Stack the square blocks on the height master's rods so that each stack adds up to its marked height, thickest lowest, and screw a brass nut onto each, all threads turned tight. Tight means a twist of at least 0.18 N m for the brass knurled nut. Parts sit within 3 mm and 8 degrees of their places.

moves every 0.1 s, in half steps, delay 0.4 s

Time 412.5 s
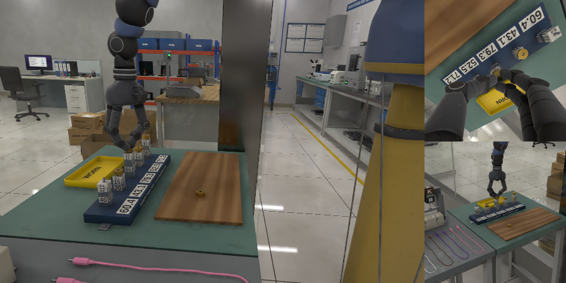C518 R440559431500600499432499427000t500493672i515518677m485509676e502375428

Rt500495501i500507503m500505501
Rt500501500i500507503m500499500
R502500502502490500500t500503500
R502498500500474500500i500500501
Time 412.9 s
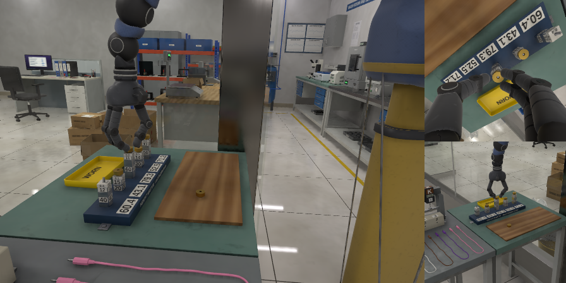C518 R441559431500600499431499428024t500475676i515520676m485523677e502376428

R502496498500456500500i500498499
R502498498500440500500i500496499
R502498498502436500500
R500498498502444500500
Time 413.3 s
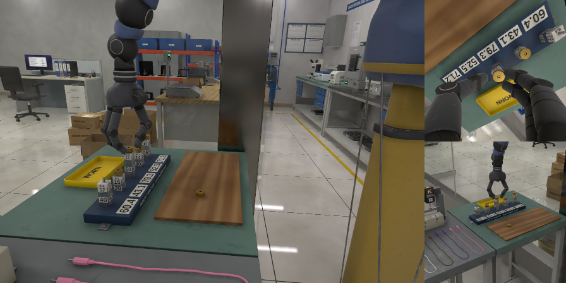C518 R440560432500600500435500424030t500473677i515528679m485525678e501376427

R500496500500462500500t500505500m500495500
R502498500498482500500
Rt500505500m500495500
Rt500505500m500501500
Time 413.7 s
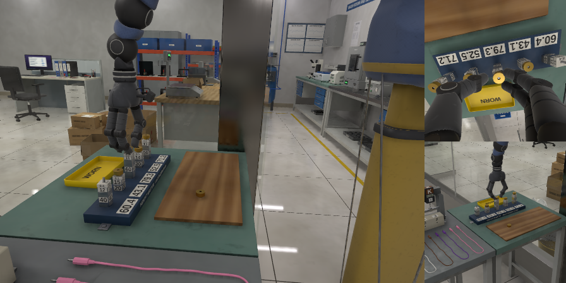C518 R440560431500600501472501404028t500474677i515525679m485524678e500376421

Rt500505500m500501500
Rt500505500
Rt500505500
Rt500505500
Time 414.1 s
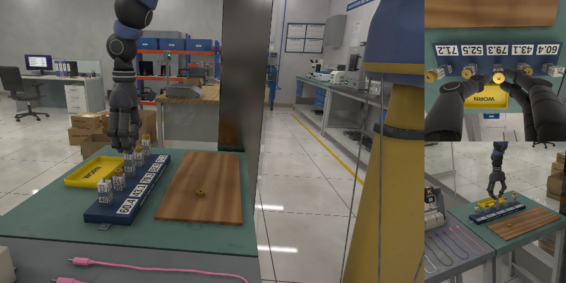C518 R440560431500600500484500401021t500479677i515525679m485521678e500377418

Rt500504499i500495499m500496499
Rt500512494i500488496m500489496
Rt500520489i500481493m500482493
R502496498t500523487i500479492m500481493
R502496498500508500500t500523488i500479492
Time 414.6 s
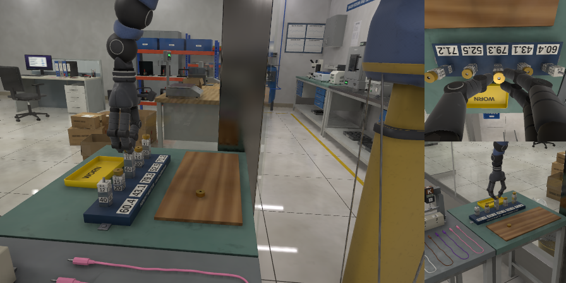C518 R440560432500600500484500401016t500485677i515525679m485522678e500377418

R504496498500524500500m500484494
R504494498500534502500
R504496498500534502500
R502496498500534500500
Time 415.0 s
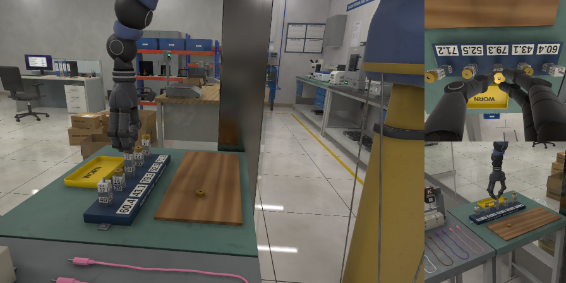C518 R440560432500600500483500401011t500487676i515523678m485518677e500377418

R502494500500534500500
R500496500500534500500e495516508
R500496502500536500500i500483494m500482494
R500496502500530500500
